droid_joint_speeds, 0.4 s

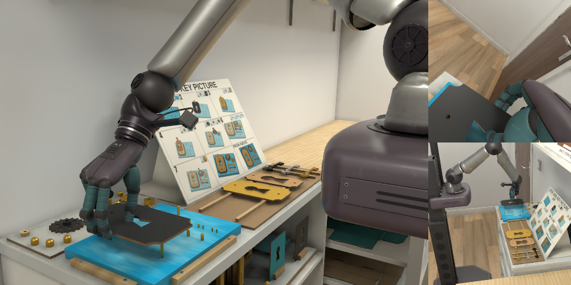R joints 23 56 35 102 19 30 -108, 480 148 72, -1 1 -100, 0 100 1, 38, tips 15 20 124, 23 73 125, 6 73 125, -10 42 56, -22 42 51. Torso joints 790. Base. Camera 7 582 346, 53 -82 -22, -84 -55 0

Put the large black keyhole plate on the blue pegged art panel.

[0.00, 0.01, 0.00, 0.00, 0.00, 0.00, 0.00, 0.76, 0.000, 0.000, 0.000, 0.000, 0.000, 0.000, 0.000, 0.000, 0.000, 0.000, 0.000, 0.000, 0.000, 0.000, 0.000, 0.000, 0.000, 0.000, 0.000]
